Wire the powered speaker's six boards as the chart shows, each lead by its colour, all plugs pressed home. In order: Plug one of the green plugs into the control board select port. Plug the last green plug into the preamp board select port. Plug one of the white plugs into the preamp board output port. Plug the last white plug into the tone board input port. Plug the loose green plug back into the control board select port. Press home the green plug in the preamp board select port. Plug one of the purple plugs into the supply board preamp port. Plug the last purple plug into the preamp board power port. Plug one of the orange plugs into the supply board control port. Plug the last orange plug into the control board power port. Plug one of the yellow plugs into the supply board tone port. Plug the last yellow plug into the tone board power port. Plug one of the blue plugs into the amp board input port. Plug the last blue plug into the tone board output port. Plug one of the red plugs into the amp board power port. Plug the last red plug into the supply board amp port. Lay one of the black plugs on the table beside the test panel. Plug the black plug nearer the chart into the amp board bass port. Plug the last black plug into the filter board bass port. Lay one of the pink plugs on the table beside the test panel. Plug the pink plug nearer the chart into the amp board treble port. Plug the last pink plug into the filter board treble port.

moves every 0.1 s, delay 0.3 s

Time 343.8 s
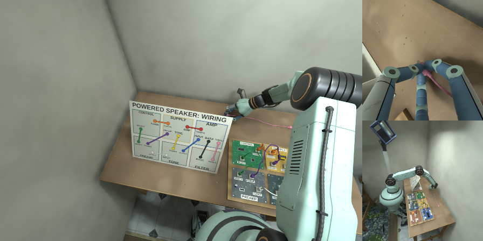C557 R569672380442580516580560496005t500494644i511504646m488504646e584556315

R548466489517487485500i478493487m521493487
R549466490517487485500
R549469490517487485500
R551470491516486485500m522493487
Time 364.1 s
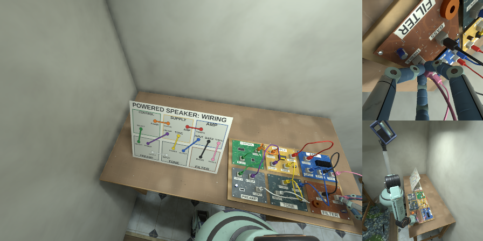C557 R667669271484578560486438577003t500497643i511506646m489505646e634545239

Ri473485480
R499506501
Rt500509493i472488480m527486480
Rt500509494
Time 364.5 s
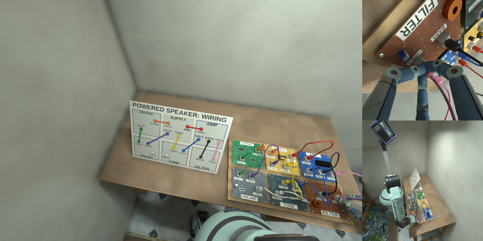C557 R667671271484578560486438577001t500499642i511504646m489506645e635546238

Rm528486480
R499505501
R499506501
hold
R499506501t500508495i471489480m527487481
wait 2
R499503501t500503498i484494492m515493492
R499500501t500499500i500499500m501500500
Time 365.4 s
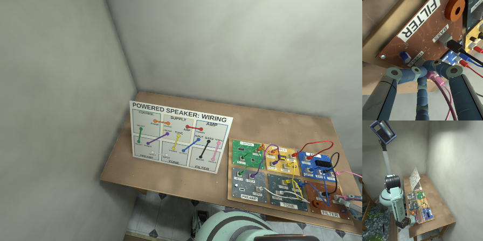C557 R667671271484578560486438577001t500500641i511504645m489506645e635546238

R499499501t500498500i502501500m498501500
R499497499t500496500i503502500m497502500
R501491494t500487502i506505500m493505500
R502485488499501501500t500484504i506506500m493506500
R505481479495504502500t500487504i504504500m496504500
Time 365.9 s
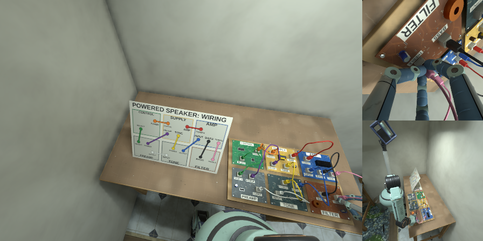C557 R667670270483579560486438578005t500498641i514505646m486507646e634545238

R508480471490507503500t500492503m500501500
R510484464483511505500i500501501m501499501
R511488459478515506500
R513490458476517505500t500499500
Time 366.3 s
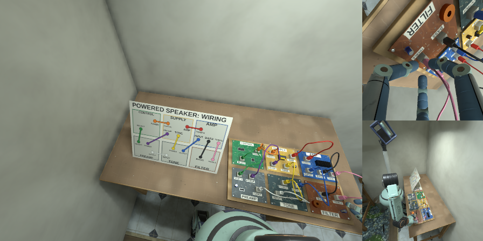C557 R669663262485582554493444583025t500482645i519510646m481511646e630539235

R513492461478517503500t500499501
R510495470483513502500
R506498482489509501500
R504499492493505500500
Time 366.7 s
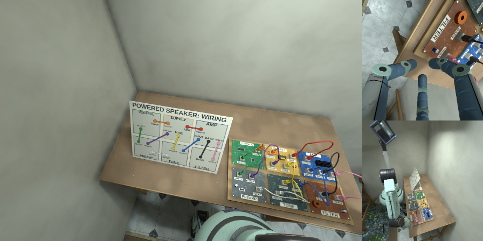C557 R674658243489595529518473595026t500479646i519510647m481510647e626533234

R501500498497501500500
hold
hold
hold
